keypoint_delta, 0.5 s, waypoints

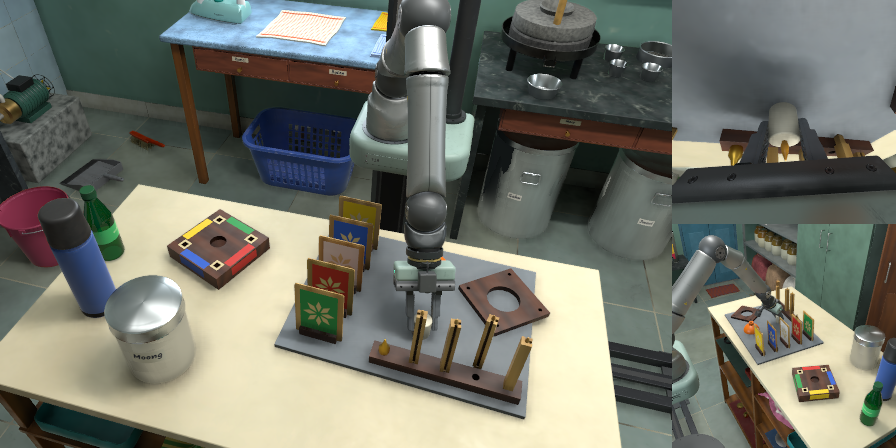R 175 843 638, 1 86 -51, 100 0 2, 35. Camera 884, 1 67 74, 100 -1 0

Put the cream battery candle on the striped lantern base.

R497477502534500500465500499
